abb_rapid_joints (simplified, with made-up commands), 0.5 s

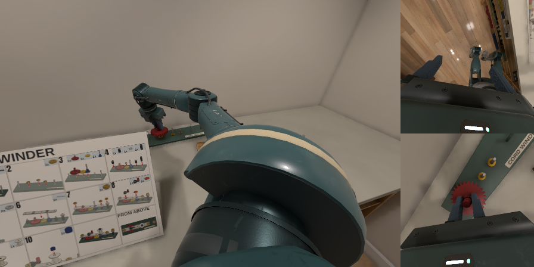R joints 82 56 -84 49 -110 84 82, 534 -599 81, 1 -30 -95, -100 -2 -1, 21. L joints -3 124 33 118 -46 96 -138, 306 294 339, 0 0 -100, 0 -100 0, 110. Torso joints 345. Base. Head -66 34. Camera 66 -81 492, 34 -75 -56, -91 -41 0
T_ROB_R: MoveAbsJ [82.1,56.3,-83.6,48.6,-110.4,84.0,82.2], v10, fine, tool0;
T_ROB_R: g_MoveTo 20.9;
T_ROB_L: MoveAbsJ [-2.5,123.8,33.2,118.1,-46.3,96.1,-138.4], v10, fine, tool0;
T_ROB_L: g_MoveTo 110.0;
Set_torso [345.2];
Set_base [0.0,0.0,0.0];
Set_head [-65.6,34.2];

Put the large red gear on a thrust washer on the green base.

T_ROB_R: MoveAbsJ [81.6,55.8,-83.6,47.1,-110.2,83.2,81.5], v20, fine, tool0;
T_ROB_R: g_MoveTo 10.0;
